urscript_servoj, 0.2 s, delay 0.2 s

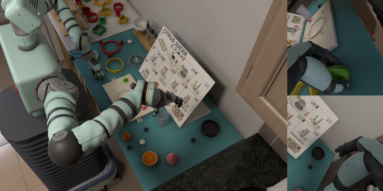R joints 65 126 -58 128 112 -54 44, 380 -412 1128, 0 0 -100, 100 0 0, 81, tips 13 -10 103, 18 89 104, 3 90 105. L joints 55 65 -94 130 38 -36 40, 286 125 813, 0 0 -100, -34 94 0, 29, tips 13 -18 105, 18 -59 106, 4 -60 105. Torso joints 282. Base. Camera 33 -878 1999, 28 52 -81, 88 -48 -1
servoj([1.1285, 2.1912, -1.0145, 2.2332, 1.9505, -0.9503, 0.7732]) # right
rq_move(0) # right
set_thumb([0.013, -0.010, 0.103]) # right
set_index([0.018, 0.089, 0.104]) # right
set_middle([0.003, 0.090, 0.105]) # right
servoj([0.9573, 1.1358, -1.6384, 2.2637, 0.6681, -0.6272, 0.6900]) # left
rq_move(164) # left
set_thumb([0.013, -0.018, 0.105]) # left
set_index([0.018, -0.059, 0.106]) # left
set_middle([0.004, -0.060, 0.105]) # left
set_torso([0.282])
set_base([0.000, 0.000, 0.0000])

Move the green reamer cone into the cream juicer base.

rq_move(225) # left
set_thumb([0.014, -0.034, 0.101]) # left
set_index([0.017, -0.047, 0.103]) # left
set_middle([0.003, -0.054, 0.104]) # left
set_base([0.000, 0.000, -0.0002])
